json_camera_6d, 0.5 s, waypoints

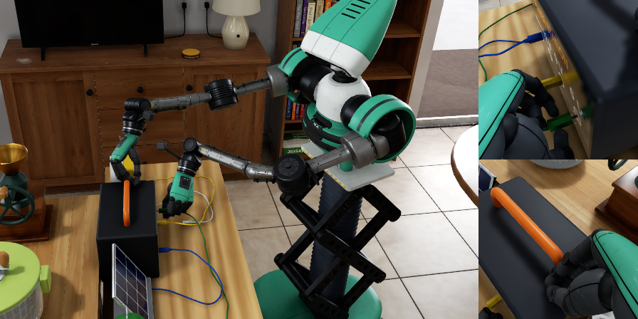R -306 63 1667, 35 90 25, -78 43 -46, 0, tips 14 41 124, 21 51 126, 4 50 125, -12 48 119, -27 53 110. L -231 165 1740, -49 77 40, -15 -53 83, 7, tips 18 -31 106, 18 -63 108, 7 -43 70, -10 -41 61, -22 -40 55. Base. Camera 1980, 4 -84 -54
{"right": {"position": [-0.306, 0.063, 1.667], "rotation": [0.520, 0.034, -0.854, -0.780, 0.425, -0.458], "gripper": 0.000, "thumb": [0.014, 0.041, 0.124], "index": [0.021, 0.051, 0.126], "middle": [0.004, 0.050, 0.125], "ring": [-0.012, 0.048, 0.119], "little": [-0.027, 0.053, 0.110]}, "left": {"position": [-0.231, 0.165, 1.740], "rotation": [-0.858, -0.347, -0.380, -0.154, -0.531, 0.833], "gripper": 0.007, "thumb": [0.018, -0.031, 0.106], "index": [0.018, -0.063, 0.108], "middle": [0.007, -0.043, 0.070], "ring": [-0.010, -0.041, 0.061], "little": [-0.022, -0.040, 0.055]}, "base": [0.000, 0.000, 0.000]}

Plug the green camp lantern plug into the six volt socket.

{"right": {"position": [-0.306, 0.068, 1.673], "rotation": [0.512, 0.034, -0.858, -0.782, 0.432, -0.449], "gripper": 0.000, "thumb": [0.015, 0.044, 0.123], "index": [0.021, 0.049, 0.125], "middle": [0.004, 0.049, 0.125], "ring": [-0.012, 0.051, 0.122], "little": [-0.027, 0.053, 0.110]}, "left": {"position": [-0.212, 0.168, 1.741], "rotation": [-0.715, -0.474, -0.514, -0.241, -0.523, 0.818], "gripper": 0.007, "thumb": [0.018, -0.031, 0.107], "index": [0.018, -0.064, 0.108], "middle": [0.006, -0.044, 0.074], "ring": [-0.010, -0.041, 0.066], "little": [-0.022, -0.040, 0.059]}, "base": [0.000, 0.000, 0.000]}
